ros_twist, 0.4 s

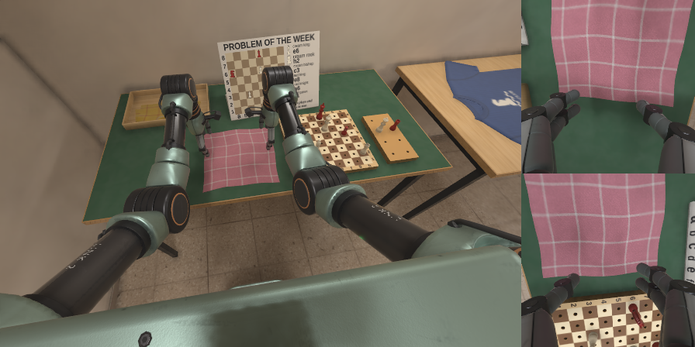R 646 -110 99, 9 9 -99, 100 0 9, 80, tips 0 -49 145, 12 48 147, -12 47 147. L 647 108 99, 9 -8 -99, -100 1 -9, 80, tips 0 49 146, 12 -48 146, -12 -48 147. Base. Head -9 57. Camera 124 -10 670, 53 -8 -84, -15 -99 0

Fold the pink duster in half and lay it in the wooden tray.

right_twist: {linear: {x: -0.008, y: 0.003, z: -0.130}, angular: {x: -0.18, y: 0.18, z: -0.03}}
right_gripper: {position: 0.080}
right_thumb: {thumb_x: 0.000, thumb_y: 0.000, thumb_z: 0.000}
right_index: {index_x: 0.000, index_y: 0.000, index_z: 0.000}
right_middle: {middle_x: 0.000, middle_y: 0.000, middle_z: 0.000}
left_twist: {linear: {x: -0.006, y: -0.011, z: -0.132}, angular: {x: 0.18, y: 0.17, z: 0.00}}
left_gripper: {position: 0.080}
left_thumb: {thumb_x: 0.000, thumb_y: 0.000, thumb_z: 0.000}
left_index: {index_x: 0.000, index_y: 0.000, index_z: 0.000}
left_middle: {middle_x: 0.000, middle_y: 0.000, middle_z: 0.000}
cmd_vel: {linear: {x: 0.000, y: 0.000}, angular: {z: 0.000}}
head: {pan: 0.00, tilt: 0.00}
